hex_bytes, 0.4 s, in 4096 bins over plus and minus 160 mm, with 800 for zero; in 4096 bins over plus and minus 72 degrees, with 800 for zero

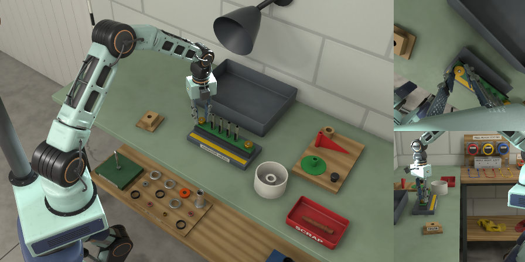R 8 1134 1181, 1 100 0, 96 -1 30, 29. Base. Camera 2025, -1 71 70, 100 1 0

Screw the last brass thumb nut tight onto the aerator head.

7F77FC80180880291AD63800800800
